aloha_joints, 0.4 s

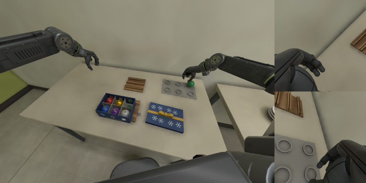R joints 107 75 -118 83 114 -46 -30, 546 -438 108, 0 1 -100, 88 47 0, 14, tips 12 21 104, 13 58 106, 5 37 62, -8 34 55, -18 32 50. L joints 111 38 -108 82 97 -52 17, 637 150 222, 0 0 -100, -89 46 0, 38, tips 13 -14 104, 20 -64 105, 5 -64 105, -8 -34 56, -18 -33 50. Torso joints 619. Base. Camera 131 -15 527, 65 -12 -75, -18 -98 0
[1.933, 0.663, -1.883, 1.427, 1.685, -0.901, 0.300, 0.47, 0.013, -0.014, 0.104, 0.020, -0.064, 0.105, 0.005, -0.064, 0.105, -0.008, -0.034, 0.056, -0.018, -0.033, 0.050, 1.866, 1.301, -2.054, 1.444, 1.996, -0.799, -0.529, 0.17, 0.012, 0.021, 0.104, 0.013, 0.058, 0.106, 0.005, 0.037, 0.062, -0.008, 0.034, 0.055, -0.018, 0.032, 0.050, 0.619, 0.000, 0.000, 0.000]

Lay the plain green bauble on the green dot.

[1.934, 0.664, -1.883, 1.428, 1.684, -0.901, 0.300, 0.47, 0.013, -0.014, 0.104, 0.020, -0.064, 0.105, 0.005, -0.064, 0.105, -0.008, -0.034, 0.056, -0.017, -0.033, 0.050, 1.697, 1.175, -1.985, 0.975, 2.326, -0.924, -0.998, 0.17, 0.013, 0.021, 0.104, 0.012, 0.059, 0.106, 0.005, 0.037, 0.062, -0.008, 0.034, 0.055, -0.018, 0.032, 0.049, 0.619, 0.000, 0.000, 0.000]
